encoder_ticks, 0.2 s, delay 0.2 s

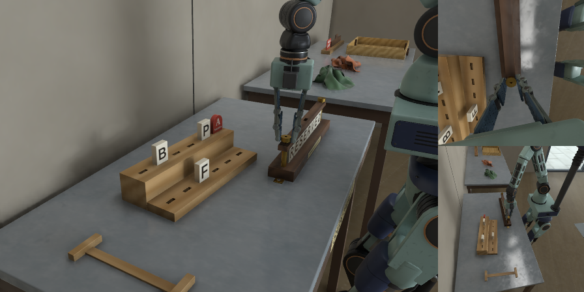R joints 13 21 29 139 -26 24 -63, 330 75 924, 0 0 -100, -98 -20 0, 26. Torso joints 413. Base. Camera 84 958 1292, 40 -82 -41, -89 -45 1
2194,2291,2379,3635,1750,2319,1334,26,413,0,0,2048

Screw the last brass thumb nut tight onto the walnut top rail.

2065,2274,2241,3636,1870,2300,1751,0,412,0,0,2048
